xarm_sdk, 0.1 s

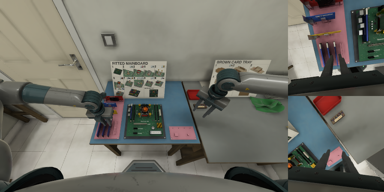R 435 -331 173, 0 0 -100, -71 -71 0, 50. L 405 234 78, 0 0 -100, 0 -100 0, 22. Base. Head 0 52. Camera 130 -1 720, 61 0 -79, 0 -100 0
right.set_servo_cartesian([435.2, -331.3, 173.0, -179.9, -0.1, -45.0])
right.set_gripper_position(331)
left.set_servo_cartesian([404.6, 233.5, 78.0, 179.9, -0.1, -0.1])
left.set_gripper_position(145)
base.move(0.0, 0.0, 0.0)
head.move(-0.1, 51.9)

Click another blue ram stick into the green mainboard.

right.set_servo_cartesian([435.1, -331.2, 173.1, -179.9, -0.1, -45.0])
left.set_servo_cartesian([404.5, 233.2, 66.4, 180.0, 0.0, 0.4])
